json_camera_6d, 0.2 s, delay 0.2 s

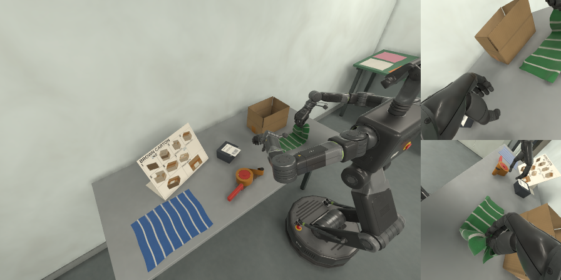R 663 -105 1471, 18 69 70, -84 48 -25, 0, tips 14 47 122, 23 56 126, 4 54 125, -13 49 122, -28 51 110. L 333 42 1321, 6 68 73, 19 71 -68, 44, tips 15 -18 124, 21 -77 125, 4 -76 125, -13 -77 121, -28 -79 109. Base. Camera 1876, -8 -74 -67
{"right": {"position": [0.663, -0.105, 1.471], "rotation": [0.504, 0.550, -0.666, -0.844, 0.475, -0.247], "gripper": 0.000, "thumb": [0.014, 0.047, 0.122], "index": [0.023, 0.056, 0.126], "middle": [0.004, 0.054, 0.125], "ring": [-0.013, 0.049, 0.122], "little": [-0.028, 0.051, 0.110]}, "left": {"position": [0.333, 0.042, 1.321], "rotation": [0.980, -0.178, 0.086, 0.189, 0.713, -0.675], "gripper": 0.044, "thumb": [0.015, -0.018, 0.124], "index": [0.021, -0.077, 0.125], "middle": [0.004, -0.076, 0.125], "ring": [-0.013, -0.077, 0.121], "little": [-0.028, -0.079, 0.109]}, "base": [0.000, 0.000, 0.000]}

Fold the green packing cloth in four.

{"right": {"position": [0.636, -0.099, 1.455], "rotation": [0.504, 0.549, -0.667, -0.837, 0.502, -0.219], "gripper": 0.000, "thumb": [0.020, 0.072, 0.108], "index": [0.019, 0.037, 0.117], "middle": [0.004, 0.044, 0.120], "ring": [-0.013, 0.050, 0.122], "little": [-0.028, 0.051, 0.110]}, "left": {"position": [0.333, 0.042, 1.321], "rotation": [0.980, -0.178, 0.086, 0.189, 0.713, -0.675], "gripper": 0.044, "thumb": [0.015, -0.017, 0.124], "index": [0.021, -0.077, 0.125], "middle": [0.004, -0.076, 0.125], "ring": [-0.013, -0.077, 0.122], "little": [-0.028, -0.079, 0.109]}, "base": [0.000, 0.000, 0.000]}
